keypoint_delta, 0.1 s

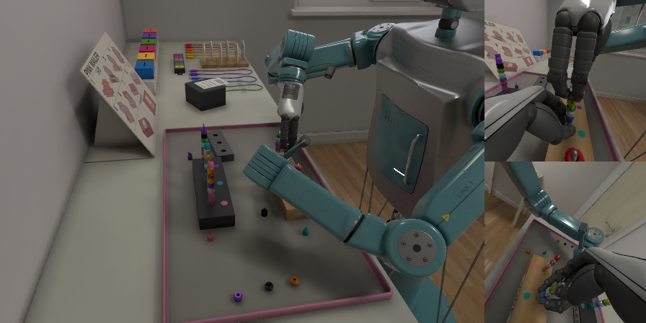R 120 406 727, 0 100 -1, -25 -1 -97, 5, tips 15 36 124, 24 55 125, 7 57 125. L 119 482 725, 60 67 43, 58 0 -82, 7, tips 15 -36 124, 23 -57 124, 6 -59 125. Base. Camera 547, 1 54 84, 100 -3 0

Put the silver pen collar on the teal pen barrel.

R504500502499500494500500505t504517494i498492497m499492496 L501500500496500506504500495t501487496i499507497m500508497
